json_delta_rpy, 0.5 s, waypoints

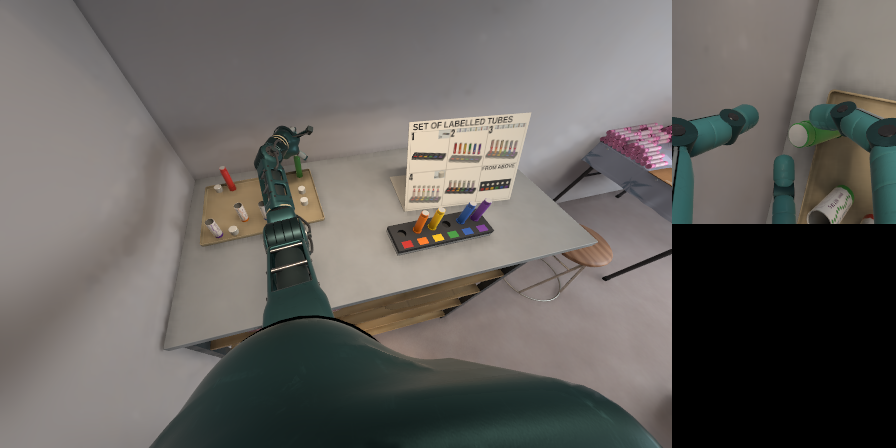R 833 -107 132, 62 -33 -71, -63 33 -71, 47, tips 0 -32 153, 27 16 153, -27 16 153. Base. Head -18 53. Camera 100 -23 641, 56 -19 -80, -32 -95 0

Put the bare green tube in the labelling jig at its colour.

{"arm": {"position": {"x": 3.0, "y": -1.9, "z": -30.9}, "rotation": {"roll": 0.0, "pitch": -0.1, "yaw": 0.0}, "index": {"index_x": 1.1, "index_y": 0.0, "index_z": 0.0}, "middle": {"middle_x": -0.3, "middle_y": -0.3, "middle_z": 0.0}}}
